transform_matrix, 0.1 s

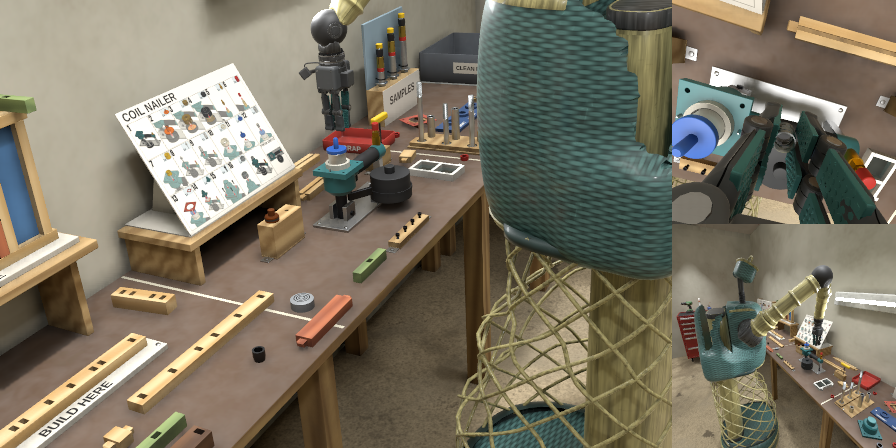R 658 -37 223, 0 0 -100, 19 -98 0, 17. Base. Camera -645 1409 845, 62 -67 -42, -76 -65 -9
matrix: 0.983 0.186 -0.001 0.658 0.186 -0.983 0.004 -0.037 0.000 -0.004 -1.000 0.223; gripper: 0.017
base: 0.000 0.000 0.000

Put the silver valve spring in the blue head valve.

matrix: 0.983 0.186 -0.005 0.626 0.186 -0.983 0.005 -0.005 -0.004 -0.006 -1.000 0.251; gripper: 0.013
